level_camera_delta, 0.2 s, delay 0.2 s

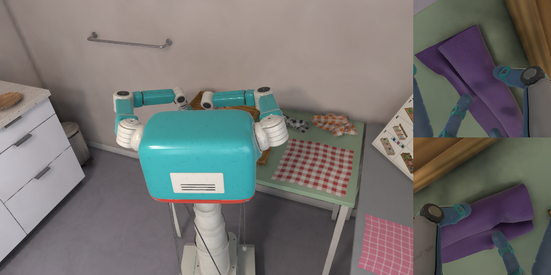R -39 1045 1399, 13 96 25, -14 26 -95, 40, tips 0 -26 123, 96 0 108, 0 27 123, -94 0 111. L -191 1043 1463, 12 96 24, 14 -26 96, 40, tips 0 26 123, 96 0 109, 0 -27 123, -93 0 111. Base. Camera 1095, -6 62 78, 100 9 0

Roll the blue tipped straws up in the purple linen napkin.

R502493500492506505501t500500500i500500500m500500500r497500497 L498493503492506505501t500500500i500500500m500500500r497500497
